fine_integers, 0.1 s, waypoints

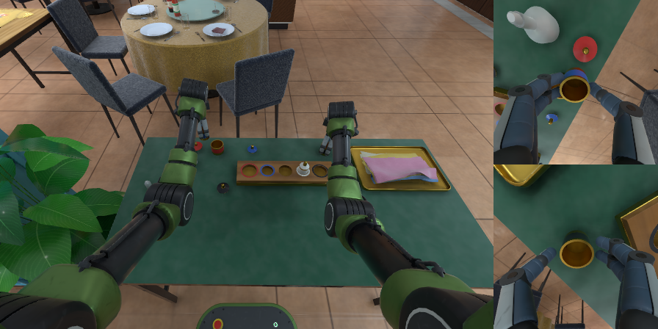R 742 -339 40, 0 0 -100, -88 48 0, 59, tips 0 -39 145, 12 37 147, -12 38 147. L 767 175 105, 0 -1 -100, 96 26 -1, 33, tips 0 26 145, 12 -25 147, -12 -25 146. Base. Head 0 52. Camera 111 -1 727, 61 0 -79, 0 -100 0
74183,-33913,4018,16009,-27002,20,5896,0,-3858,14543,1152,3738,14651,-1151,3758,14686,76704,17548,10481,19041,24975,-127,3325,0,2554,14516,1152,-2496,14684,-1151,-2465,14636,0,0,0,-15,9073

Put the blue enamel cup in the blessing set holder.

74161,-33895,3885,16093,-26887,-35,5908,0,-3811,14541,1152,3717,14647,-1152,3713,14682,75236,10353,10318,20318,23970,-98,1830,0,1535,14269,1152,-1522,14456,-1152,-1643,14427,-36,-46,3,-53,9082
